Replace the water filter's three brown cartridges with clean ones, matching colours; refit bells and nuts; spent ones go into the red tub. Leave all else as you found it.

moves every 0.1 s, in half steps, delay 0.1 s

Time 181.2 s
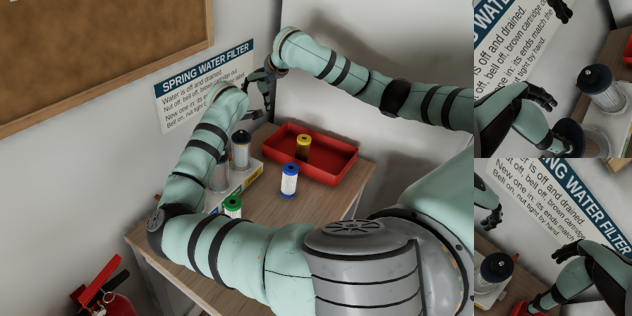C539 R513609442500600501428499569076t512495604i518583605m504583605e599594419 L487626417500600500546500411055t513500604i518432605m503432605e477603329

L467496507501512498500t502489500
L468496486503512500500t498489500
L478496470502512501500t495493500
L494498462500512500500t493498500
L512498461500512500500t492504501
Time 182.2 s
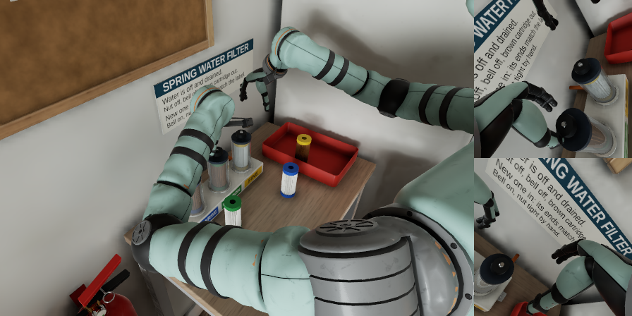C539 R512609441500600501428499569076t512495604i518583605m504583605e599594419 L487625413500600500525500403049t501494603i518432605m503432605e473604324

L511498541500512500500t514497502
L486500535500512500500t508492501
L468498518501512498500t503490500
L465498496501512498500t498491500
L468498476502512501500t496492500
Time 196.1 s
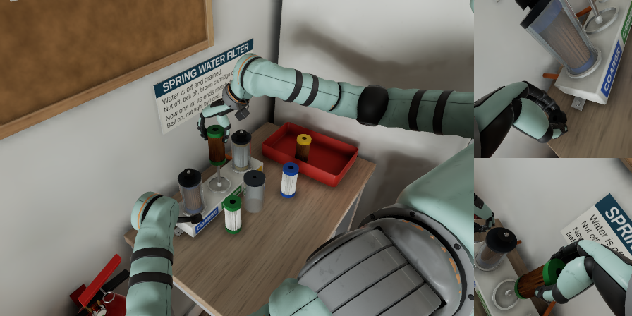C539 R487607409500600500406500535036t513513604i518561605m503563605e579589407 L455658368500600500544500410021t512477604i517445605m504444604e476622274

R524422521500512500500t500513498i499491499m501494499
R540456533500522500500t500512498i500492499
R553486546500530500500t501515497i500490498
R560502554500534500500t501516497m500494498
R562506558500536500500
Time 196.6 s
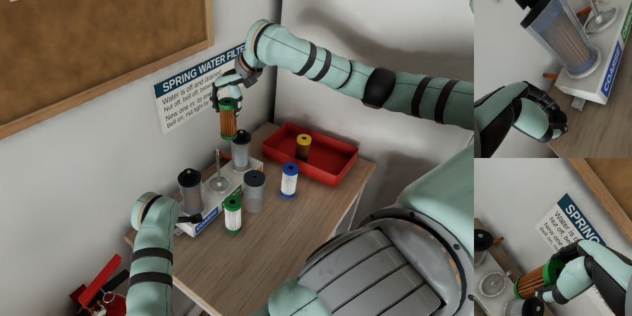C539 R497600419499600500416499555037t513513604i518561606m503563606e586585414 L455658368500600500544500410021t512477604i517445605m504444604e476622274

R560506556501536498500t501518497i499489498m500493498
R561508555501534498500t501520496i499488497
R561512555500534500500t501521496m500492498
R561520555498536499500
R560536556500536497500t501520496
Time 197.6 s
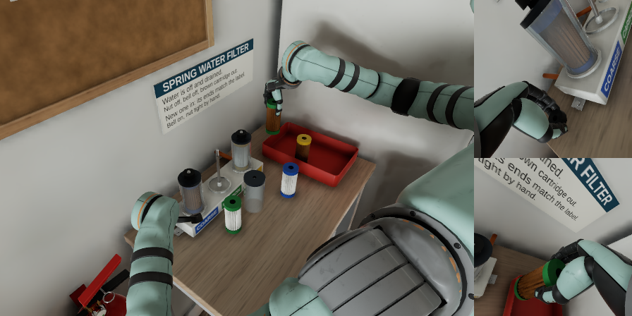C539 R527618447500600500464500593037t512513604i518561606m503562605e608596422 L455658368500600500544500410021t512477604i517445605m504444604e476622274

Rt501518497i499489497 Lt502477492i500515495m500508498
Rt501516497i499490497m500494498
Rt501515498i499491498
Rt501516497
R516514512500508500500t501520496i500488497m501493498 Lt502478493i499514495
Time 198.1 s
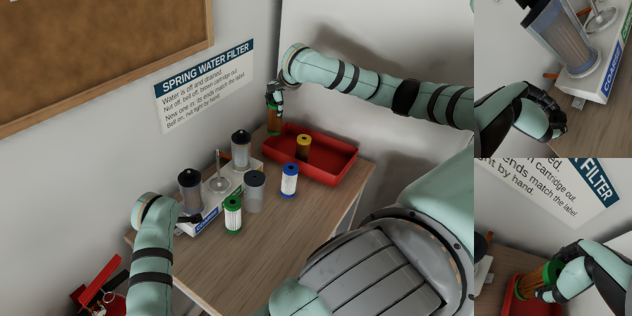C539 R527618447501600500465500593037t513512605i518561605m503562605e608596422 L455658368500600500544500410020t512477604i518445605m503443605e476622274

R540542533500520500500t501521496
R547568541499524502500t501522496m501492498 Lt502479493i500513495m500508497
R537584531499520502500m500492498 Lt502480493
R522588517500512500500 Li499512496m500507497
R509578505t501520496
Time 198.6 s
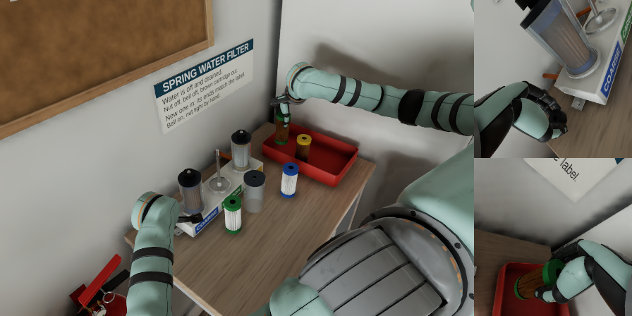C539 R536638455500600499481501598036t512513605i519561605m503562605e614604420 L455658368500600500544500410020t512477604i519446604m503443605e476622274

R504558498 Lt503479493m501508497
R502534497502500501500t501518497i499490498m500493498 Lt503478492i499513495
R501516498t501517497 Lt503477492i499514495
hold
R503498500t501516497 Lm501509497
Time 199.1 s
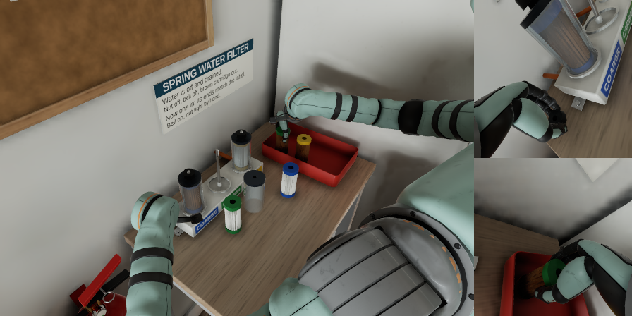C539 R536647455500600500481500598037t512512605i518561605m503562605e614608418 L455658368500600500544500410020t512477604i518446604m503443605e476622274

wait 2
R503498500500498500500t500509499i499495499m500497499
R503498500500496500500t500501500i500501500m500500501
R503498500500500500500t500499500m500501500
R504498498500504500500t500499500i500502500m500502500
Rt500498500i500502500m500502500
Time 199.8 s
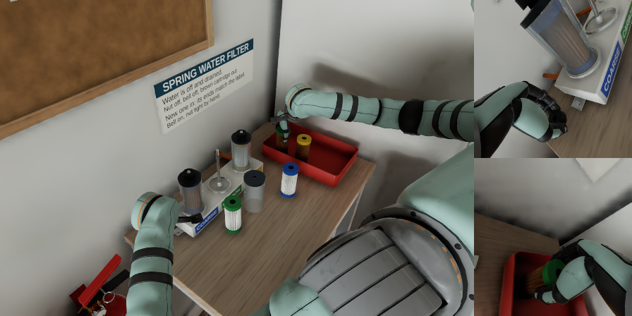C539 R536647455500600500481500598040t513510605i518563605m503564605e614608418 L455658368500600500544500410020t512477604i518446604m503443605e476622274

R501494498t500498500i500503500m500503500
R501466498t500493500i500509500m500509500
R502438497t500489500i500514500m500513500e496474512
R497422485500494500500t500492500m501511500
R488418470500488500500
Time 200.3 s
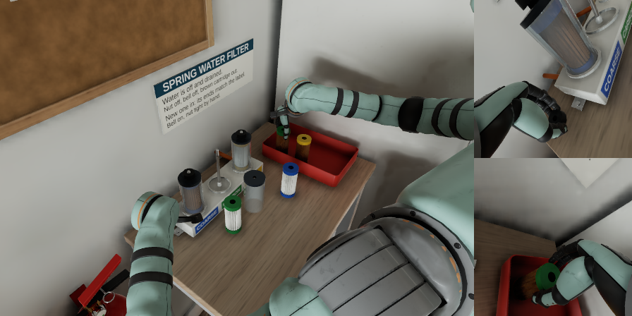C539 R536639455500600500481500598060t512502605i518575606m503575606e614604420 L455658368500600500544500410020t512477604i518446604m503443605e476622274

R476434446500480500500
R465450425500472500500
R461458417500468500500
R459458413498466499500
R458464410498466499500
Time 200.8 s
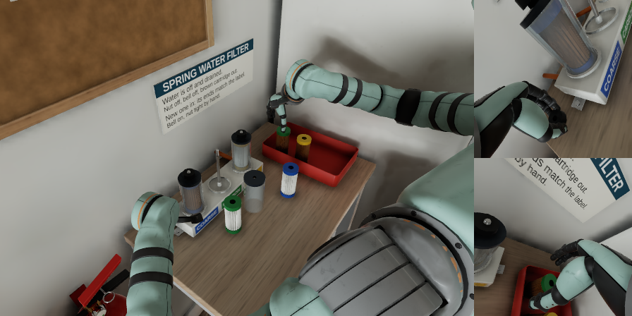C539 R526623437500600501458499591066t512500605i518578605m504578606e607601420 L455658368500600500544500410020t512477604i518446604m503443605e476622274

R458472410499466502500 Lt504477491
R458488410499466502500
R460504408498466499500
R458518410498466499500
R460530411499466502500
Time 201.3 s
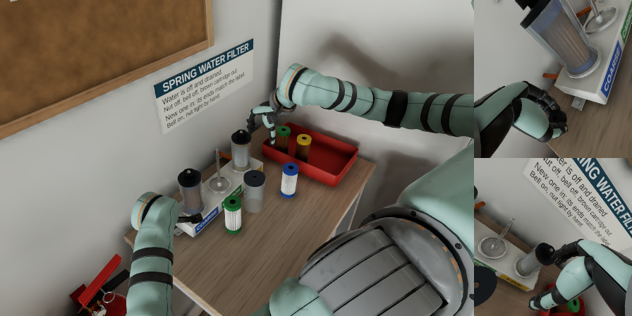C539 R514621412501600501431500572066t512500605i518578605m504578606e597602414 L455658368500600500544500410020t513477604i518445605m503443605e476622274

R460534411499466502500
R459534413499466502500
R460534414499466502500
R462532415499466502500
R469528428499472502500
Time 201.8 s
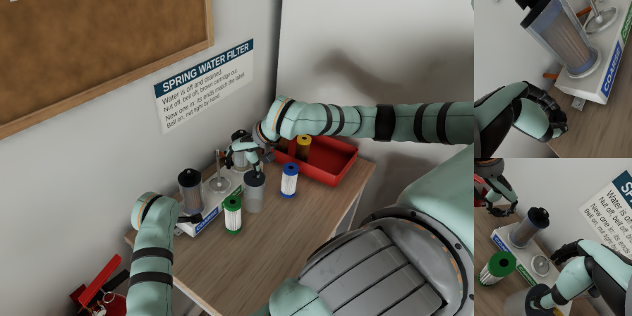C539 R500632386501600500410500543066t512500605i518578605m504578606e587606405 L455658368500600500544500410020t513477604i518445605m503443605e476622274

R476524446499480502500
R489512471499488502500
R499502492
hold
Lt502478492
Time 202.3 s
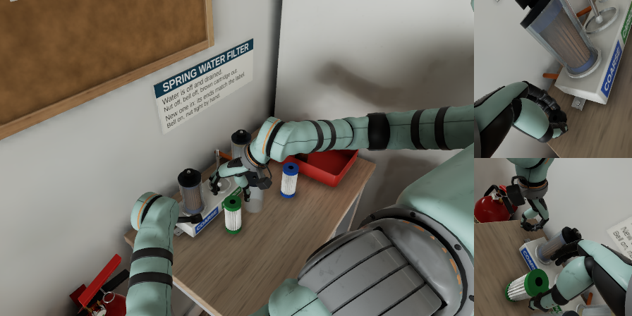C539 R497635378500600500406500534066t512500605i518578605m504578606e585607402 L455658368500600500544500410020t513477604i518445605m503443605e476622274

R503502500t500502500i500497500m500498500
R503528500t500507500i500492500m500492500
R503556502t500511500i500488500m500488500
R503554502t500511500i500488500m500488500
R504538501t500510500i500495500m500495500
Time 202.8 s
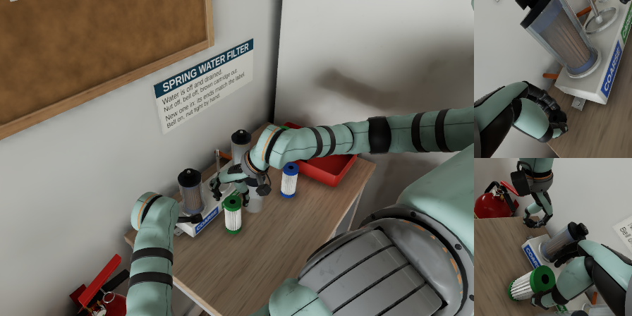C539 R497644379500600500406500534049t513508605i518569605m504569606e587611401 L455658368500600500544500410020t513477604i518445604m503443605e476622274

R504520501t500504500i500495500m500494500
R503508500t500498500i500499500m500499500
Rt501508499i499492499m500496499e498496503
R503500500t502520496i499486497m500494498
Rt502527493i499483495m500491497
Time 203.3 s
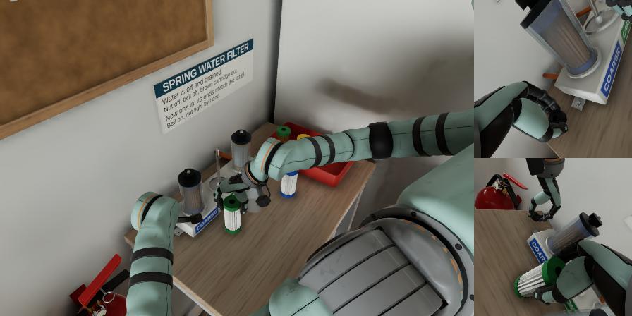C539 R497649379500600500406500534037t513513605i518563605m504563605e587612401 L455658368500600500544500410020t513477604i518445604m503443605e476622274

R503492500i500484496
R502470501t502527492i500481495m500490497
R501444506t502527493
R497424513m500490498
R494412524t503525494i498482496m500491498
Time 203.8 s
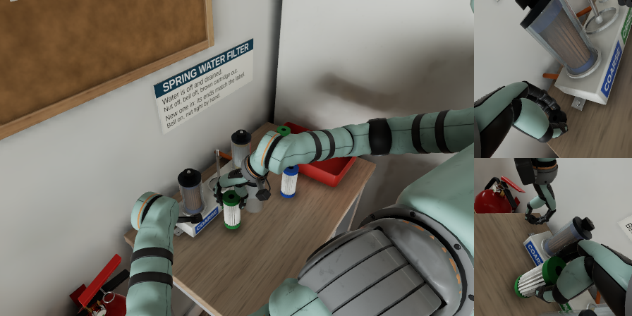C539 R496641380500600500406500534036t512514604i519562605m503562605e586608403 L455658368500600500544500410020t513477604i518445604m503443605e476622274

R490408533t503522495i498485496m500493498
R489410537500502500500t502518497i499487498m500494499
R488412539t501514498i500489498m501495499
R488412539t501512498i500491498m501496499e486430522
R488414541502500501500t501511498i499492498m501497499e490420525
